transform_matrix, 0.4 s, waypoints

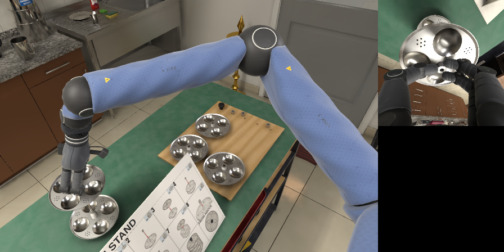R 782 270 221, 4 31 -95, -84 53 14, 9, tips 0 -18 159, 15 14 160, -15 13 160. Base. Camera 175 240 894, 62 -40 -68, -58 -81 -4
matrix: -0.548 -0.835 0.036 0.782 -0.790 0.532 0.307 0.270 -0.275 0.140 -0.951 0.221; gripper: 0.009; thumb: 0.000 -0.018 0.159; index: 0.015 0.014 0.160; middle: -0.015 0.013 0.160
base: 0.000 0.000 0.000

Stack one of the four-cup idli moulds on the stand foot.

matrix: -0.548 -0.836 0.036 0.782 -0.789 0.531 0.308 0.270 -0.276 0.140 -0.951 0.136; gripper: 0.000; thumb: 0.000 -0.004 0.150; index: 0.015 -0.001 0.150; middle: -0.015 0.004 0.156
